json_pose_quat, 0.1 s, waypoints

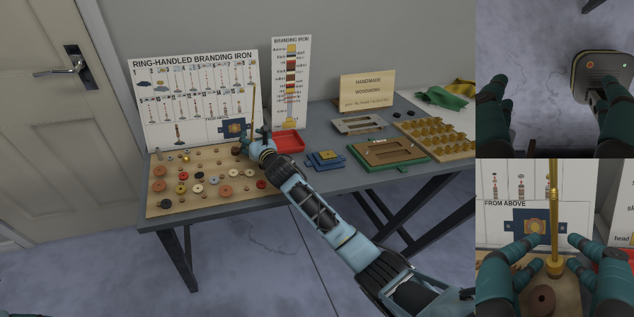R 681 -181 830, 97 9 -23, 9 -100 0, 31, tips 19 -24 131, 19 23 131, -19 24 131, -19 -24 131. L 251 370 788, 0 0 -100, 0 -100 0, 112, tips 19 66 131, 19 -66 131, -19 -66 131, -19 66 131. Base. Head -12 45. Camera 132 -16 1302, 69 -15 -71, -21 -98 0
{"right": {"position": [0.681, -0.181, 0.830], "rotation": [0.030, -0.785, -0.036, -0.618], "gripper": 0.031, "thumb": [0.019, -0.024, 0.131], "index": [0.019, 0.023, 0.131], "middle": [-0.019, 0.024, 0.131], "ring": [-0.019, -0.024, 0.131]}, "left": {"position": [0.251, 0.370, 0.788], "rotation": [0.001, 1.000, 0.000, -0.001], "gripper": 0.112, "thumb": [0.019, 0.066, 0.131], "index": [0.019, -0.066, 0.131], "middle": [-0.019, -0.066, 0.131], "ring": [-0.019, 0.066, 0.131]}, "base": [0.000, 0.000, 0.000], "head": [-0.208, 0.784]}

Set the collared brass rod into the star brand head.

{"right": {"position": [0.682, -0.181, 0.831], "gripper": 0.028, "thumb": [0.019, -0.020, 0.131], "index": [0.019, 0.020, 0.131], "middle": [-0.019, 0.021, 0.131], "ring": [-0.019, -0.020, 0.131]}, "left": {"position": [0.251, 0.369, 0.789], "rotation": [0.001, 1.000, 0.000, 0.000]}, "head": [-0.199, 0.785]}
